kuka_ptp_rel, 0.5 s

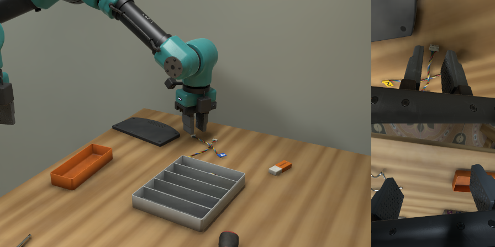R joints -17 17 138 -34 36 47, 425 -194 969, 0 0 -100, 0 100 0, 94. L joints -10 62 67 -23 58 -27, 783 148 853, -1 0 -100, 77 64 -1, 28. Camera 918 -955 1352, -13 91 -40, 99 15 2

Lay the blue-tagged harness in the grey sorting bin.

L: PTP_REL {A1 0.43, A2 1.40, A3 -0.12, A4 -0.39, A5 -1.11, A6 0.45}
